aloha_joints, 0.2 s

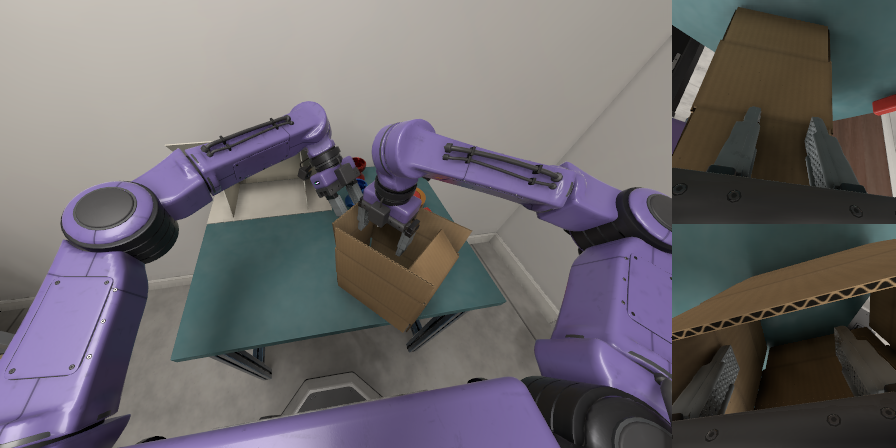R joints 102 51 97 120 -32 -125 -15, 406 -152 180, 0 0 -100, -78 -63 0, 91. L joints 105 3 79 59 1 -106 -54, 469 -103 188, -49 -39 -78, 63 -78 -1, 44. Torso joints 640. Base. Head -8 50. Camera 126 -11 572, 64 -9 -77, -14 -99 0
[1.832, 0.056, 1.379, 1.029, 0.010, -1.853, -0.945, 0.47, 1.780, 0.888, 1.692, 2.091, -0.552, -2.175, -0.255, 0.97, 0.640, 0.000, 0.000, 0.000, -0.141, 0.872]

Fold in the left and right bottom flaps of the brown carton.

[1.830, 0.045, 1.381, 0.977, 0.045, -1.902, -0.943, 0.47, 1.792, 0.832, 1.682, 2.023, -0.549, -2.183, -0.259, 1.00, 0.640, 0.000, 0.000, 0.000, -0.141, 0.872]
